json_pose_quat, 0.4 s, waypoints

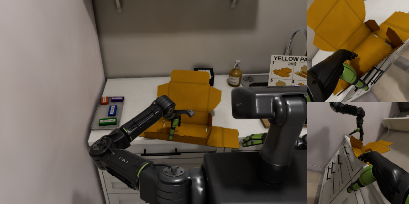R 444 -173 895, 20 54 -82, 30 76 58, 96, tips 15 -12 123, 21 106 124, 4 106 125, -13 107 122, -27 102 104. L 520 184 969, -7 3 -100, -93 35 8, 96, tips 15 12 123, 21 -106 124, 4 -106 125, -13 -107 122, -28 -104 102. Base. Camera -368 249 1744, 82 2 -56, 0 -100 -4
{"right": {"position": [0.444, -0.173, 0.895], "rotation": [0.049, 0.174, 0.937, 0.300], "gripper": 0.096, "thumb": [0.015, -0.012, 0.123], "index": [0.021, 0.106, 0.124], "middle": [0.004, 0.106, 0.125], "ring": [-0.013, 0.107, 0.122], "little": [-0.027, 0.102, 0.104]}, "left": {"position": [0.520, 0.184, 0.969], "rotation": [0.020, 0.570, -0.821, -0.035], "gripper": 0.096, "thumb": [0.015, 0.012, 0.123], "index": [0.021, -0.106, 0.124], "middle": [0.004, -0.106, 0.125], "ring": [-0.013, -0.107, 0.122], "little": [-0.028, -0.104, 0.102]}, "base": [0.000, 0.000, 0.000]}

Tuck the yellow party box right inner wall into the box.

{"right": {"position": [0.444, -0.158, 0.855], "rotation": [0.069, 0.162, 0.899, 0.401], "thumb": [0.015, -0.013, 0.123], "index": [0.022, 0.106, 0.125], "ring": [-0.013, 0.106, 0.122], "little": [-0.028, 0.104, 0.102]}, "left": {"position": [0.520, 0.184, 0.929], "rotation": [0.018, 0.565, -0.824, -0.030], "thumb": [0.015, 0.011, 0.123]}}
